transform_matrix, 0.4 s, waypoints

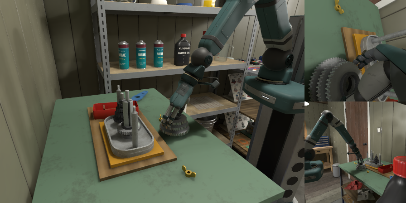R 557 155 854, 12 -32 -94, 69 71 -16, 85, tips 15 -3 124, 24 96 125, 6 97 125. Camera 716 764 1176, -11 -92 -38, -99 12 1
matrix: -0.714 0.690 0.118 0.557 0.630 0.706 -0.324 0.155 -0.307 -0.157 -0.939 0.854; gripper: 0.085; thumb: 0.015 -0.003 0.124; index: 0.024 0.096 0.125; middle: 0.006 0.097 0.125

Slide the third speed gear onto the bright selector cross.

matrix: -0.714 0.690 0.118 0.557 0.630 0.706 -0.323 0.155 -0.307 -0.157 -0.939 0.853; gripper: 0.061; thumb: 0.015 0.009 0.124; index: 0.024 0.083 0.125; middle: 0.006 0.084 0.125
